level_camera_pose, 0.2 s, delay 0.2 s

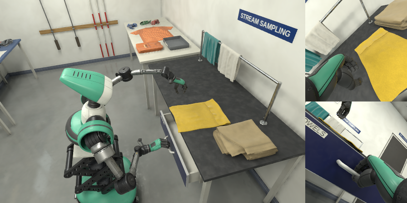R 27 1139 903, 80 57 20, 55 -82 15, 7, tips 15 39 123, 18 61 125, 4 61 125, -13 62 121, -28 57 110. L 161 876 1207, 5 100 1, -99 5 -12, 29, tips 15 -25 124, 21 -69 125, 4 -69 125, -12 -69 122, -27 -71 109. Base. Camera 1830, -4 62 78, 100 7 0
R507785476580557520555418515007t500500500i500500500m500500500r500500500l500500500 L540719552505600501401505488029t500500500i500500500m500500500r500500500l500500500 B500500500

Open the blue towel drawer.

R496785473580557520555418514000t505535480i502477490m501489495r501495498 Lr500501500
